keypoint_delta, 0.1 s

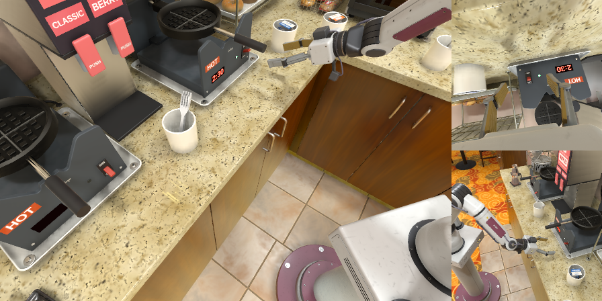R 177 465 700, -72 49 49, -56 0 -83, 98. Camera 1451, 0 82 57, 100 0 0

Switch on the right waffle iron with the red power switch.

R506496497519501527481500471
